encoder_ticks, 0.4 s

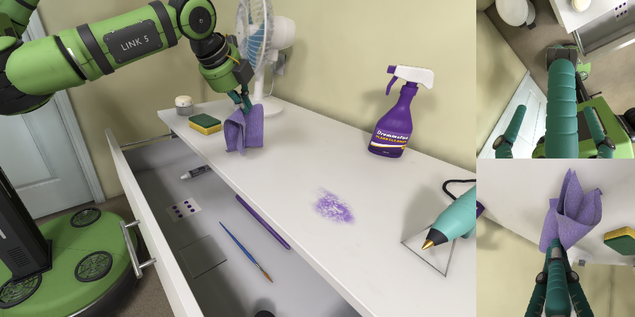R joints 79 77 -60 73 92 -72 99, 560 -532 333, 59 11 -80, -79 29 -54, 4. L joints 138 -10 -109 33 140 -115 47, 451 -30 561, 0 0 -100, 0 -100 0, 102. Torso joints 596. Camera 240 -963 515, 49 70 -52, 83 -56 3
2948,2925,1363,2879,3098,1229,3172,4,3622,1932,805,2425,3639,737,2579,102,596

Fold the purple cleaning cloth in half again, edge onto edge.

3004,2888,1343,3010,3014,1183,3331,0,3623,1936,805,2434,3639,742,2582,102,597
